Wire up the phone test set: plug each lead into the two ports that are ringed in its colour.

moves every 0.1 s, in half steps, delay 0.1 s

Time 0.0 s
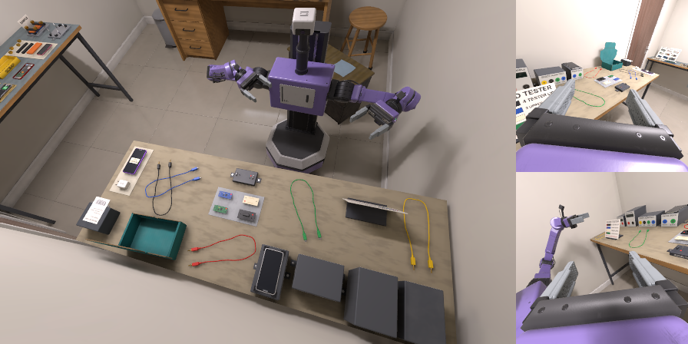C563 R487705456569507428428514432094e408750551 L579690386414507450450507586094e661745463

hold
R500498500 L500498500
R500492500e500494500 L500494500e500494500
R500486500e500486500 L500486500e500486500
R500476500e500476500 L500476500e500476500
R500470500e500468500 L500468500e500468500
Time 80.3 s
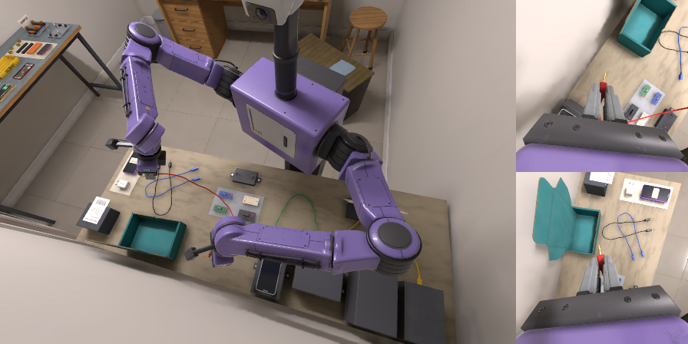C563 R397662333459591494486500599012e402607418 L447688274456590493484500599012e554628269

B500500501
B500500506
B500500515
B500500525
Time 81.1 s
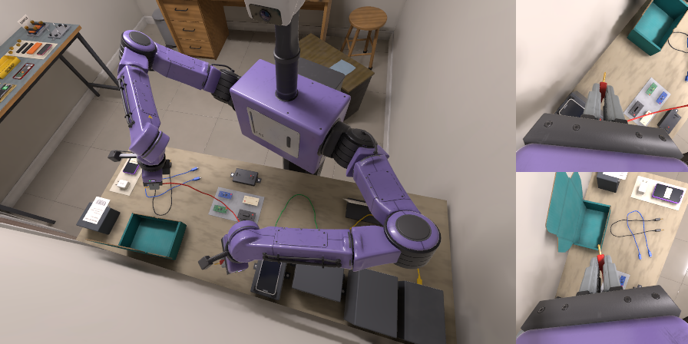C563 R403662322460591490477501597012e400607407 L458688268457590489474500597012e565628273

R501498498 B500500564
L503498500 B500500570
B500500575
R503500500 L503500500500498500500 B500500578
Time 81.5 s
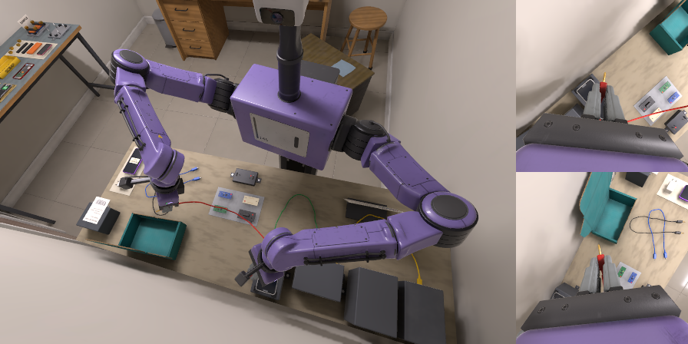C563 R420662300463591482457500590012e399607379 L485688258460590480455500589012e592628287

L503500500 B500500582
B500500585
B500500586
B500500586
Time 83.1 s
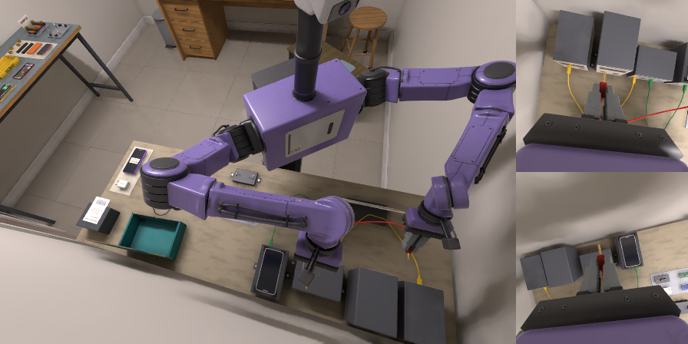C563 R519662258488591460404500529012e445607297 L594688278488590457403500526012e644628374

R496500499 B500500514
R496500499 L495498496500502500500
hold
hold
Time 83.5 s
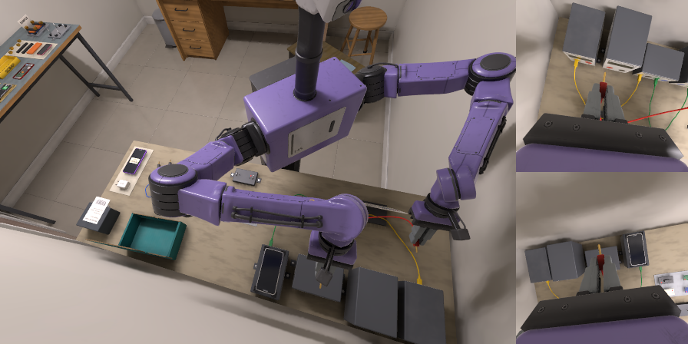C563 R524662258490591460403500526012e447607296 L598688281490590457403500523012e644628377

hold
hold
R502502501 L503504500
R509516501 L507520493
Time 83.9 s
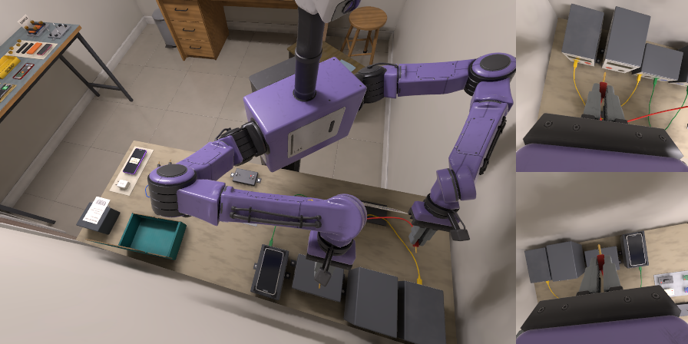C563 R523662258490591460403501526012e447607296 L597688281489590457403500523012e644628377

R519534501 L517540483500502500500
R532558501 L530570472
R542576500 L541592463500504500500
R549590501 L546606460
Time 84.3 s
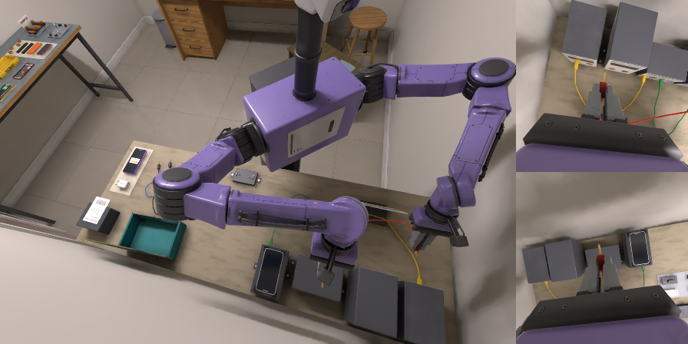C563 R527670258489591460404500526012e451609292 L601698277489590457403500525012e644632374

R552596503500500500500 L546610460498504499500
R549592503 L541612468
R545584503 L534610477501502498500
R533568502498500499500 L523592489
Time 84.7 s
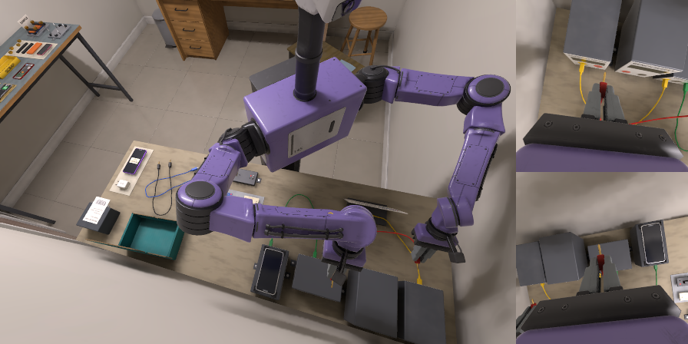C563 R536686259489591460404500526012e461614287 L609717271488590458404500526012e644641368

R521550498 L514570498503502500500
R511530498 L506540502
hold
hold
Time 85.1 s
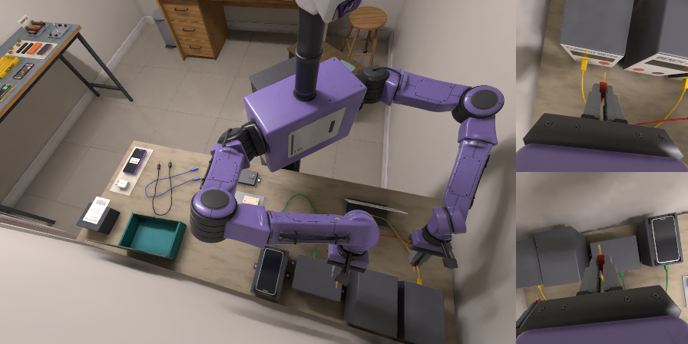C563 R539693258489591460404500527012e465617285 L610726270488590459404500527012e643645367

hold
hold
hold
hold
hold
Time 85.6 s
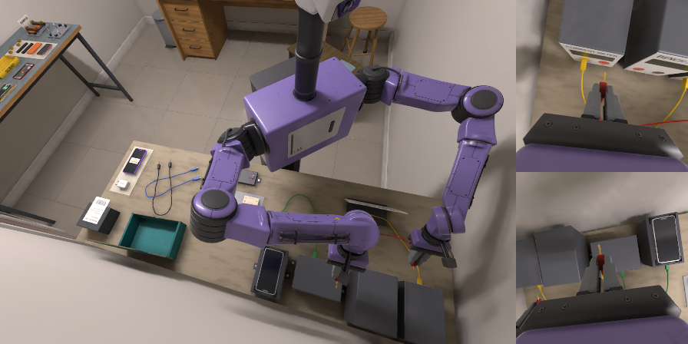C563 R539693258489591459404500527012e465617285 L610726270488590459404500527012e643645367

hold
hold
L497516488501500498500
L493532473
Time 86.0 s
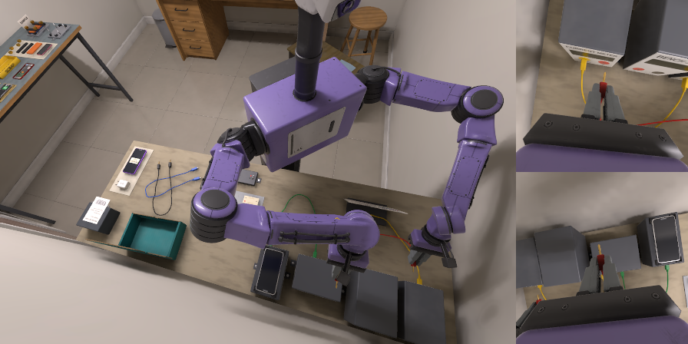C563 R539693258489591459404500527012e465617285 L610726270488590459404500527012e643645367

L491550464
R498500499 L491558464
L493562475
L495560486
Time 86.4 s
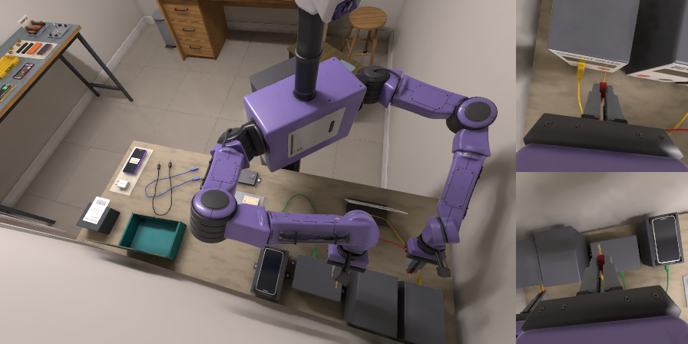C563 R539693258489591459404500527012e465617285 L609736264489591460404500527012e639651359

L497550493
L499538494
L499522492
L498510489
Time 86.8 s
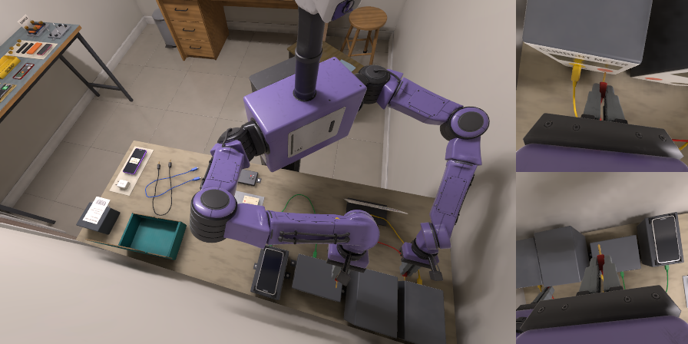C563 R539693258489591459404500527012e465617285 L608743263489591459404500527012e637655357

L497502488
L497498488
L497498490
hold
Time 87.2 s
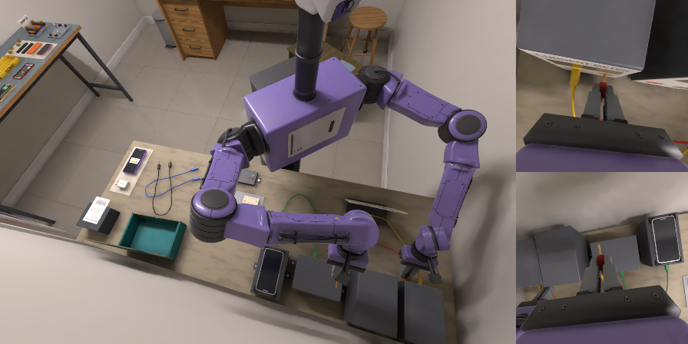C563 R539693258489591459404500527012e465617285 L608743261489591459404500527012e635656355

hold
hold
L497500488
L494500478
L489500470
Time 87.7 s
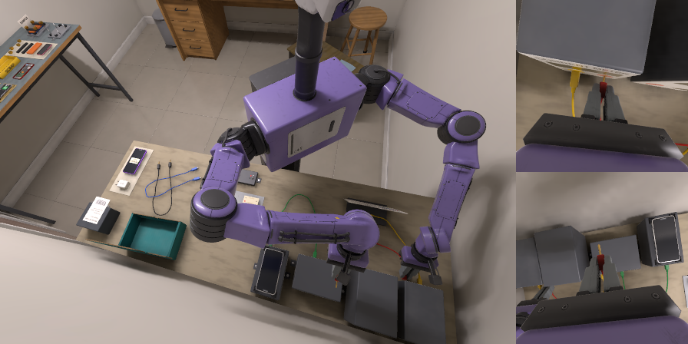C563 R539693259489591459404500527012e465617285 L608743260489591460404500527012e635656355

L489500467
L489500465
L488500462
L490500463497500500500
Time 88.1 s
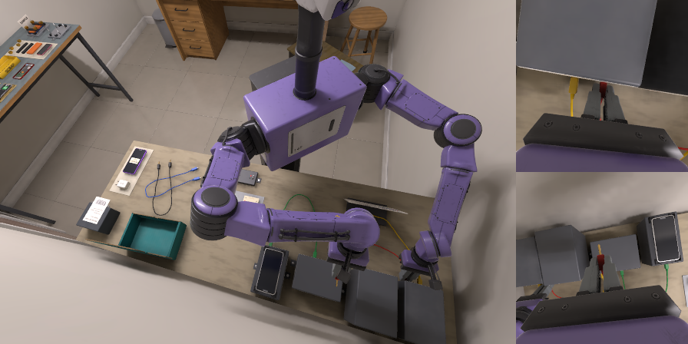C563 R539692260489591459404500526012e465617285 L607743258489591461404500527012e632658352

L490500466
L494500478
R495508486 L497500490
R495506486 L498500499
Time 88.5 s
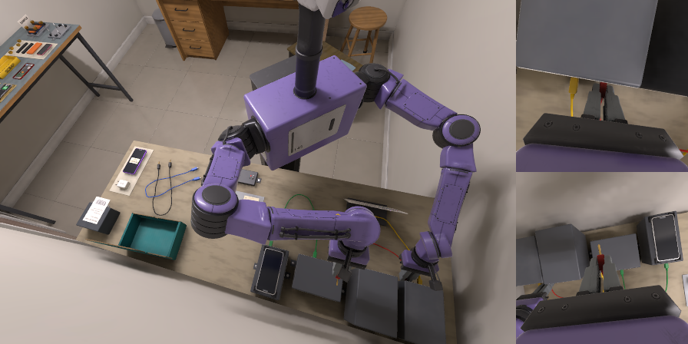C563 R539692260489591459404500526012e465617285 L607743258489592462404500527012e631658351

L499500504
R500500497 L501500506
hold
R503498502 L501500506
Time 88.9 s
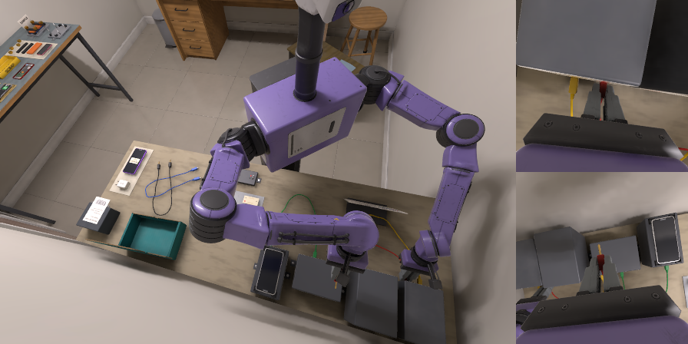C563 R539693258489591460404500527012e465617285 L607743258489591460404500527012e634657353

hold
R503500502
hold
L503500507502500501520
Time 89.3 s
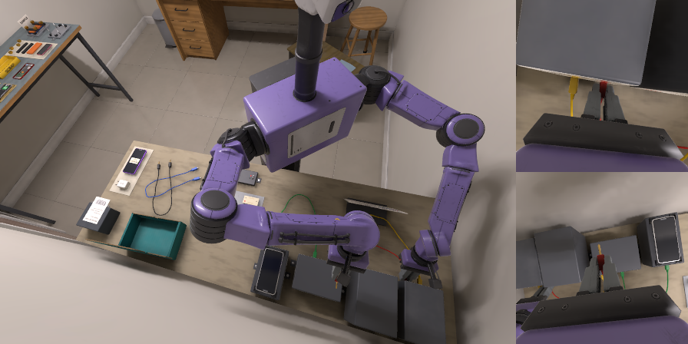C563 R539693258489591460404500527012e465617285 L607743258489591459404500527012e634657353

L503500507
R499498502
L499498502
R499502502 L497496498
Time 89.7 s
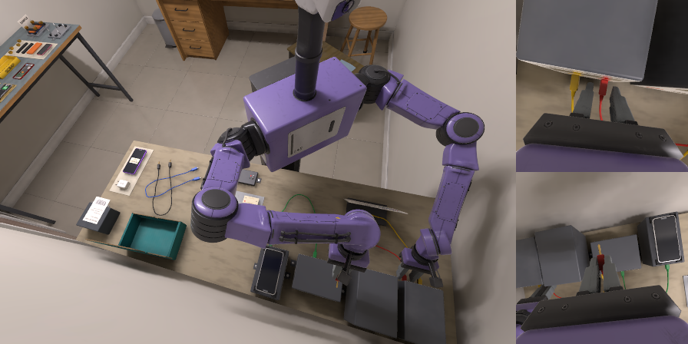C563 R539693259489591459404500527012e466617285 L608743259488591460404500527032e634657354

R513508512 L499478502
R533518526 L503456510
R559528548499500502500 L511428525
R579538565 L521410540
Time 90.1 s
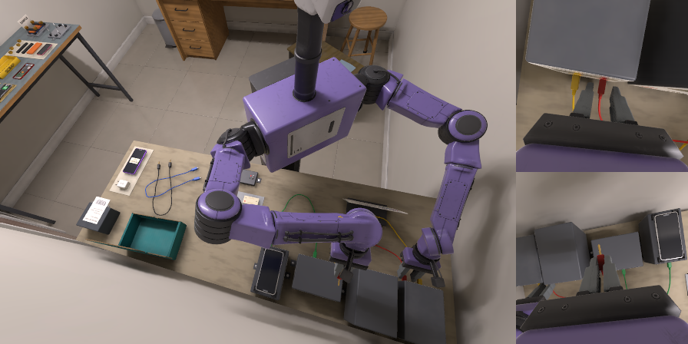C563 R542695261489591460404500527012e468617285 L607739260489591460404500527032e635655355

R592546574 L537408559
R597550575 L548416574
R597554567 L555426584
R599560557 L557430588
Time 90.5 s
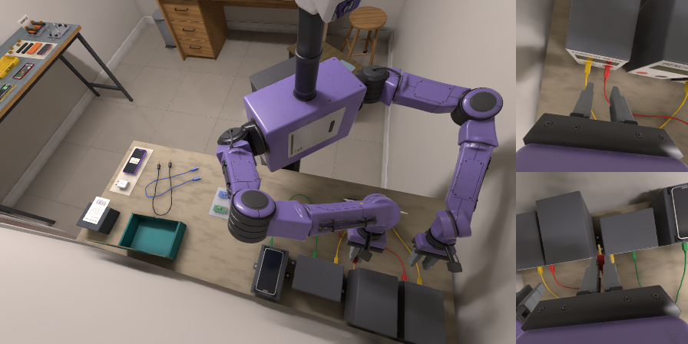C563 R560704274488590459404499527012e490622285 L615722271489591459404500527032e644644369

R601570538 L559430589
R600578518 L559430589
R596582500 L558434587
R589580490 L553438580
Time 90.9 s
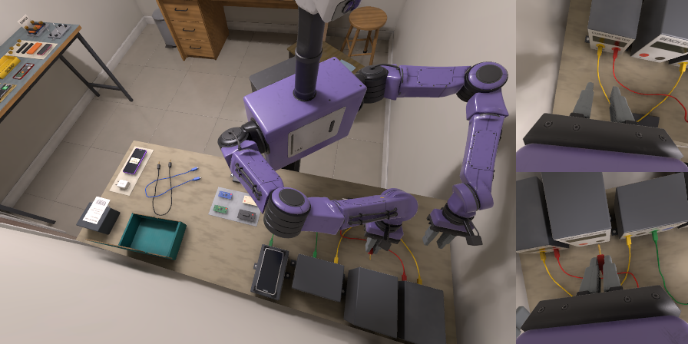C563 R575714279488590459404499527012e503630288 L624712285489591459404500527032e649641383

R573566488500500497500 L542450565
R551548490 L531462549
R529526491 L517478527
R512512494 L508490513
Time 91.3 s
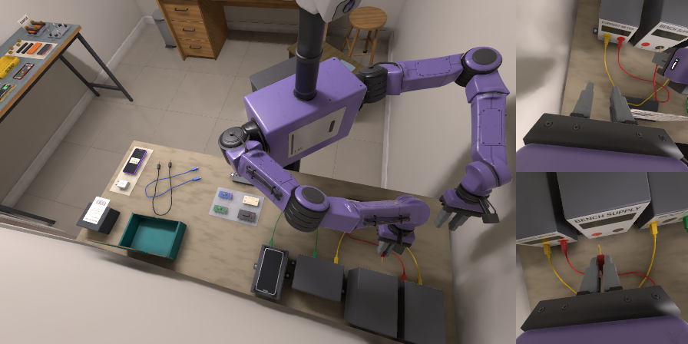C563 R587726277488591459404500527012e517643295 L631703296488591459404500527032e652640400

hold
hold
hold
R495514486
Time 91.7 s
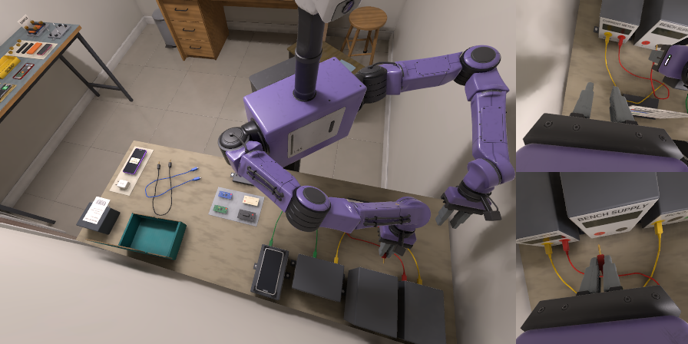C563 R588726277489591459404500527012e517643295 L632703296488591460404500527032e652640400

R491530471
R486548461502500501500
R486558461
R489562470
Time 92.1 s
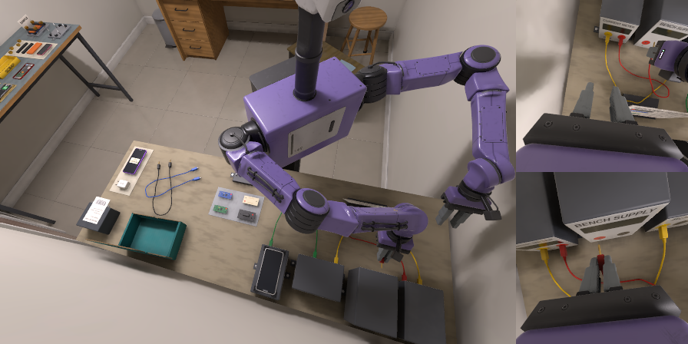C563 R587731273488591460404500527012e516646294 L632703296488591460404500527032e652640400

R494560484
R497550493
R499538494
R497522490
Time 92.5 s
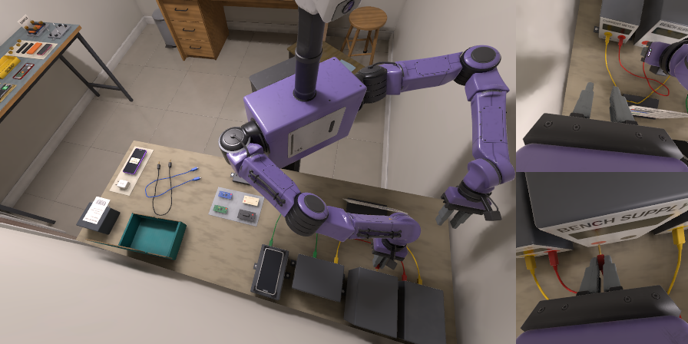C563 R585742269488591460404499527012e517654294 L632703296488591460404500527032e652640400

R497510488
R497502488
R497500488
hold
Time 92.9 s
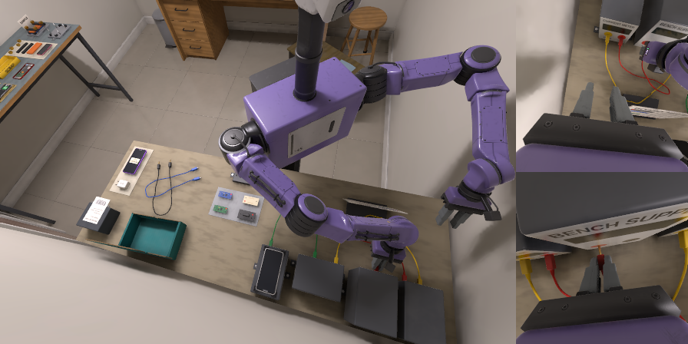C563 R585743267488591460404499527012e517655294 L632703296488591460404500527032e652640400

hold
hold
hold
R495500486
R492500477
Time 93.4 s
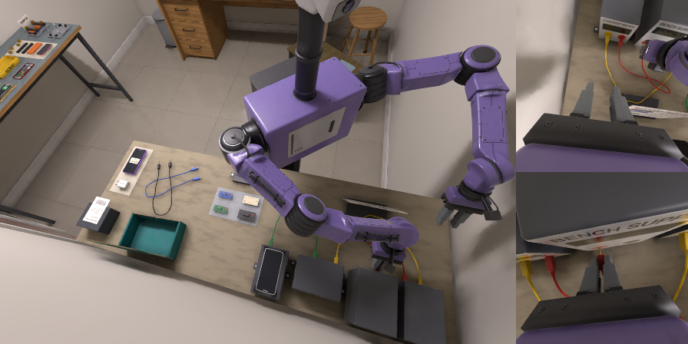C563 R585743267488591460404499527012e516656294 L632703296488591460404500527032e652640400

R489500467
R490500463
R488500462497500500500
R487500456
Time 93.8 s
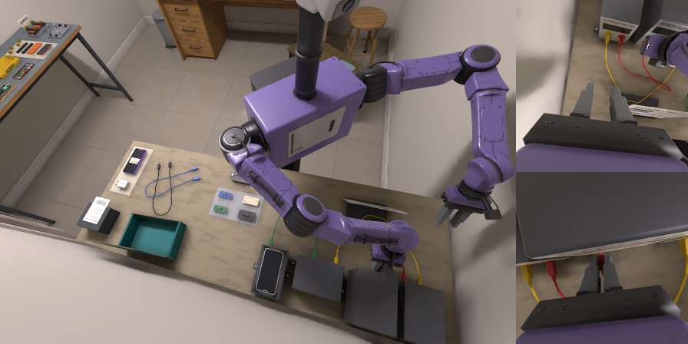C563 R584743264489592461404499527012e515656293 L632703297488591460404500527032e652640400

R488500459
R489500465
R493500475
R495500489 L495502489
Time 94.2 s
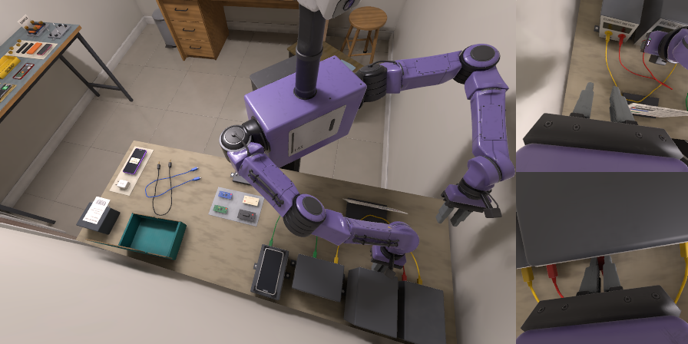C563 R584743264489592462404499526012e515656292 L632703298488591459404500527032e652640401

R497500498
R499500504
R499500504 L498500499
R499500504
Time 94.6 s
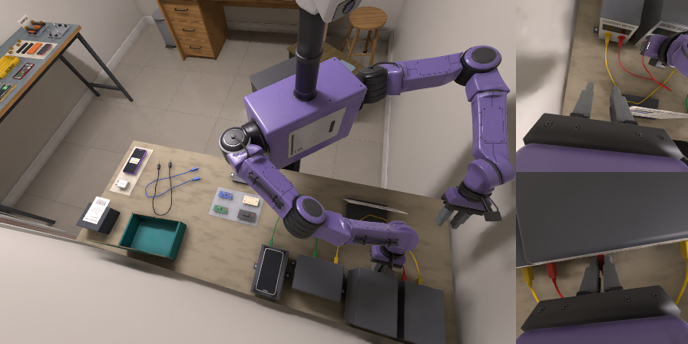C563 R584743264489591460404500526012e515656293 L631703296488591460404499527032e652640400

R499500504 L500498503
L500498503
R501498506
R501498506500500500520
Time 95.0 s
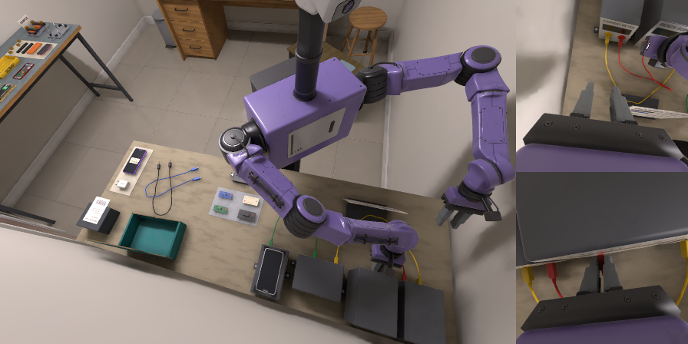C563 R584743264488591459404500527012e516656293 L632703296488591460404500527032e652640400

hold
hold
hold
R498496499 L498500499500502500500
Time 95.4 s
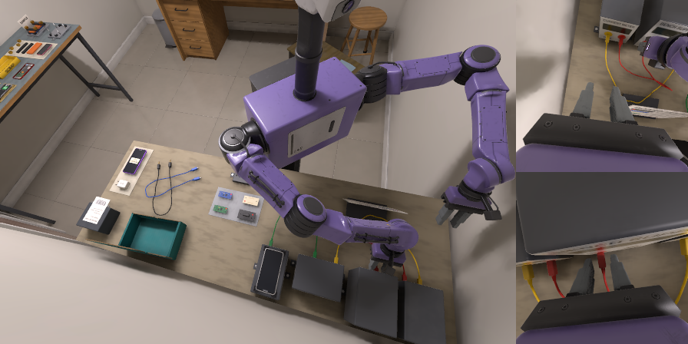C563 R584743265489591459404500526032e516656293 L632703297488591460404500527032e652640400

R499476504 L492498501500508500500
R500450510 L485494507498516499500
R503414517500502500500 L477490515498524499500
R498390523500504500500 L472488522497532500500
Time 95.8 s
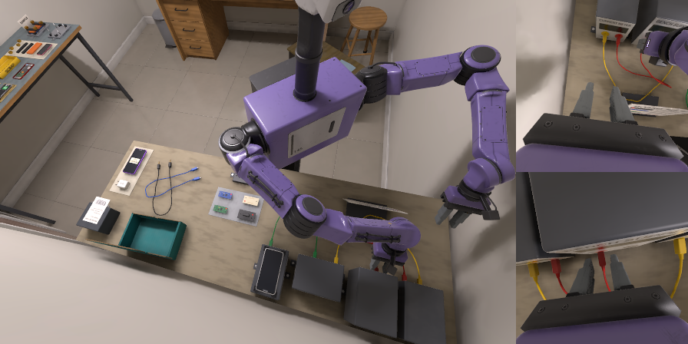C563 R585736266489591459404500527032e515651292 L630702297486591460406500534032e652640401

R478388534502518501500 L470488525499536502500
R455402542502532501500 L467488525499540502500
R438416549502544501500e469424495 L467488525499540502500
R430422553499548502500e466430495 L466486523499540502500
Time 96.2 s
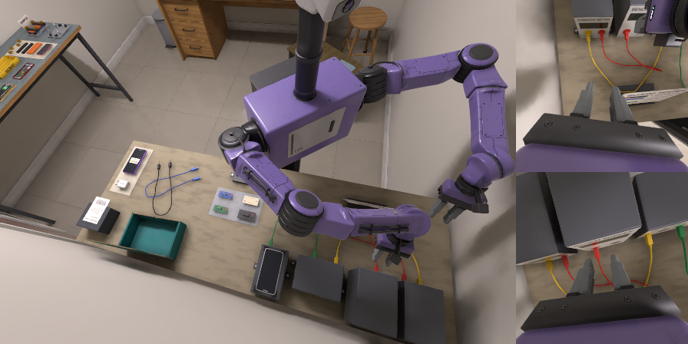C563 R579719273483591462409500540032e510637291 L624700302477590464416500554032e652641404

R429424555499550502500e465436497 L468488524499538502500
R429426557499548502500e462442498 L471488523499536502500
R431428554502548501500 L476490520500530500500
R435432552502546501500 L483492513500522500500
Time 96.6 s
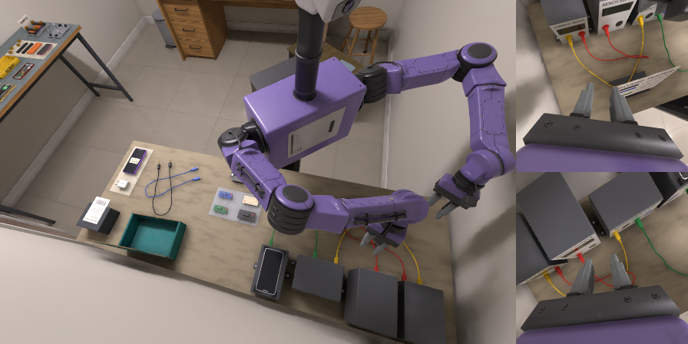C563 R567706282473591467423501564032e504627290 L619698306469590469430500571032e652641405

R447442543502538501500 L490496507500514500500
R459458532500530503500
R476476520
R489490509 L500500500
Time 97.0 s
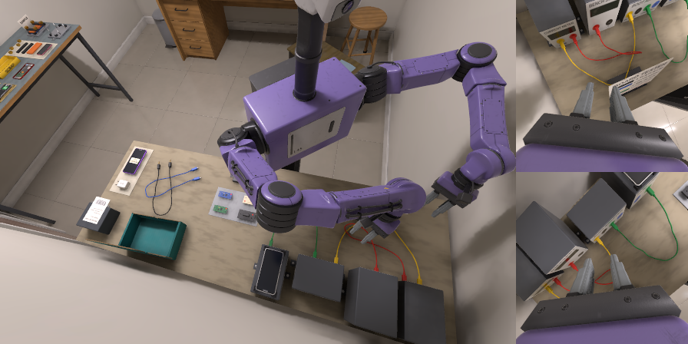C563 R560698288468591473436500577032e500622290 L618698307467590471434500575032e652641405

hold
hold
B499500501
B493500508
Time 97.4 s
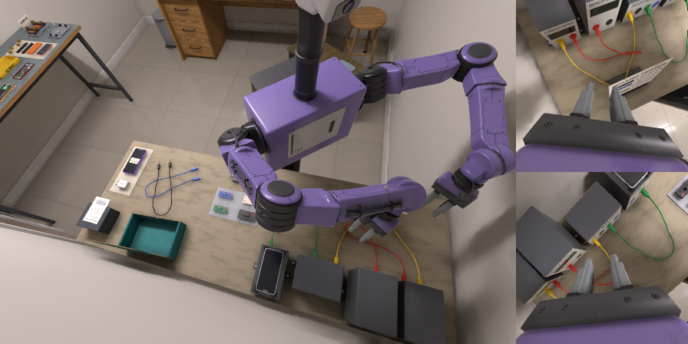C563 R559697288466590473437500578032e499621290 L618698306467590471434500575032e652641405

B482500520
B468499536
R499494512 L499494512 B456498550
L498494516 B446497561
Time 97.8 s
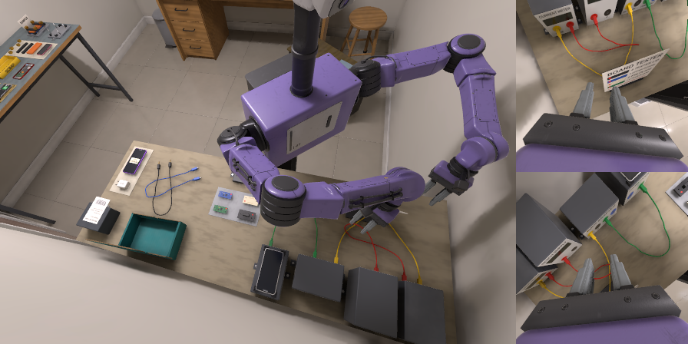C563 R562698298468590472432499573032e501621295 L620698320469590469429499570032e648641417

R499494512 L499494512498498499500 B439496567
B435496571
B435496571
B437496569
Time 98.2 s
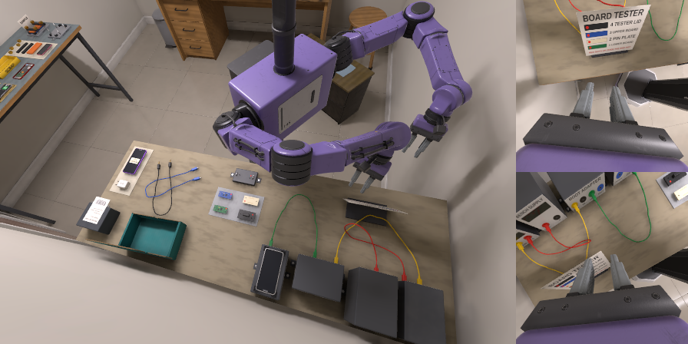C563 R567697333474590465419499559032e507621315 L619698366476590463416500555032e628641463

L497500498 B441496565
B449497556
B459498544
B471499530
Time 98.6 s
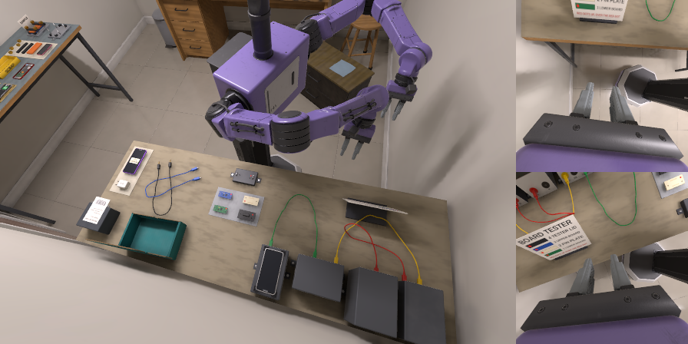C563 R563696366482590461409500542032e509621339 L608697408484590459407501537032e594641510

R503504490 L504504488 B485499515
R504504488 B496499503
L505504489 B501499495
B502499490
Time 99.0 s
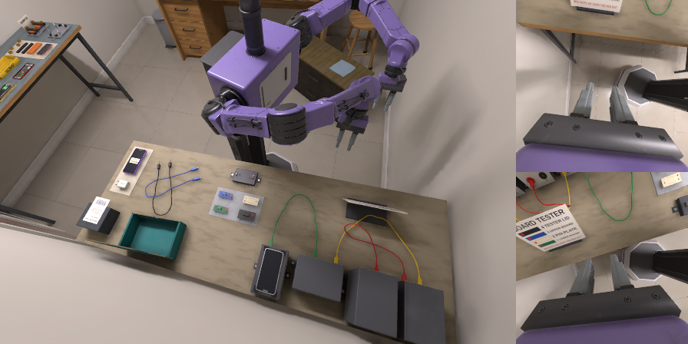C563 R562697368483590461408500540032e508621342 L606698411485590459406500535032e590641514

B502499484
R495498504 B502499479
R494498501 B502499474
L500500497500502500500 B502499469
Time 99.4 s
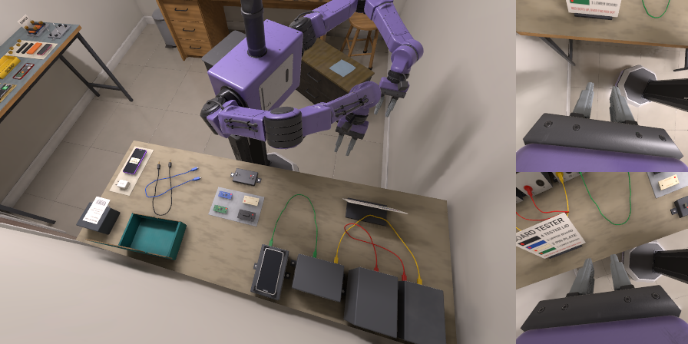C563 R558697363480590462411500545032e503621339 L604697404482590460409500541032e595641507

R501502496500502500500 B503499464
B504499458
B504499454
B504499450
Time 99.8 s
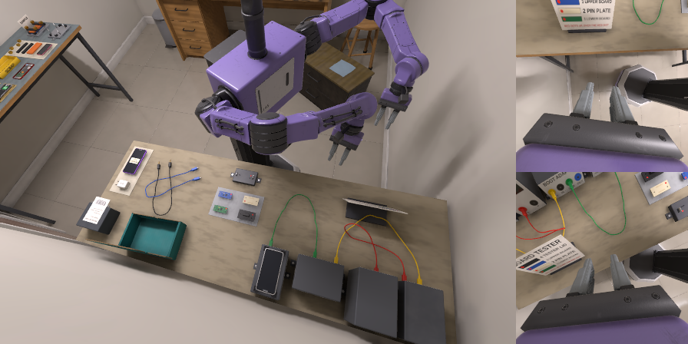C563 R551697354476590464416500555032e495621337 L602698390478590462414500550032e601641496

L498498499 B505499445
B505499440
R498500499 L498500496 B505499437
B506499433
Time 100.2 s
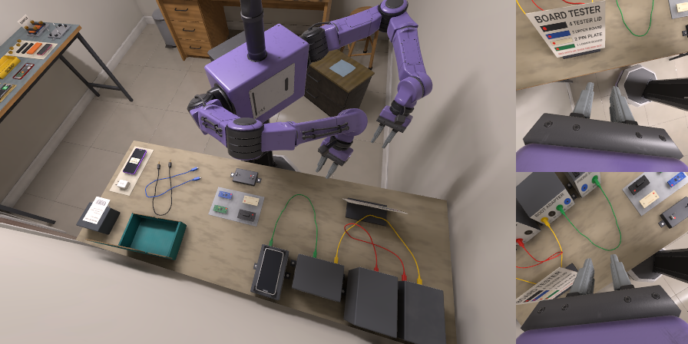C563 R536697340470590469428500569032e476621334 L592698366471590467424500565032e612640468

B506499429
B506499427
R498500499 B506499424
B507499420
